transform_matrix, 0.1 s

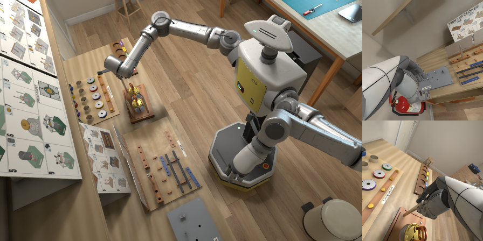R 672 -504 1031, 0 0 -100, -20 -98 0, 0, tips 17 40 134, 27 61 136, 6 53 133, -11 47 60. L 426 362 1255, 0 0 -100, -96 -26 0, 35, tips 14 -25 134, 26 -77 136, 7 -77 135, -11 -43 71. Base. Camera 660 554 2061, -15 -50 -85, -90 42 -8
right matrix: 0.981 -0.196 0.001 0.672 -0.196 -0.981 0.001 -0.504 0.001 -0.002 -1.000 1.031; gripper: 0.000; thumb: 0.017 0.040 0.134; index: 0.027 0.061 0.136; middle: 0.006 0.053 0.133; ring: -0.011 0.047 0.060
left matrix: 0.265 -0.964 0.003 0.426 -0.964 -0.265 -0.004 0.362 0.005 -0.002 -1.000 1.255; gripper: 0.035; thumb: 0.014 -0.025 0.134; index: 0.026 -0.077 0.136; middle: 0.007 -0.077 0.135; ring: -0.011 -0.043 0.071
base: 0.000 0.000 0.000

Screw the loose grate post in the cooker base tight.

right matrix: 0.987 0.158 -0.002 0.674 0.158 -0.987 0.002 -0.506 -0.002 -0.003 -1.000 1.032; gripper: 0.002; index: 0.026 0.062 0.136; ring: -0.011 0.046 0.060
left matrix: 0.265 -0.964 0.003 0.426 -0.964 -0.265 -0.003 0.361 0.004 -0.002 -1.000 1.255; index: 0.026 -0.076 0.136
